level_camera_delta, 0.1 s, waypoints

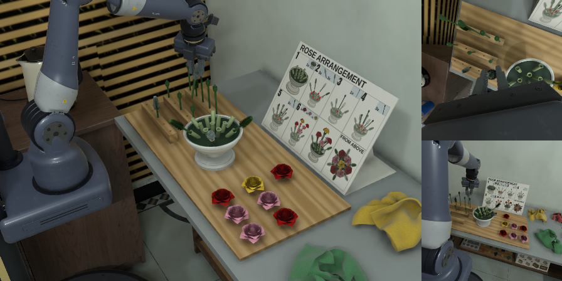R -90 773 1438, -2 97 25, 90 13 -41, 21. Base. Camera 1841, -4 58 81, 100 6 0

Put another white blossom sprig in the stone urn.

R600480480481523516479
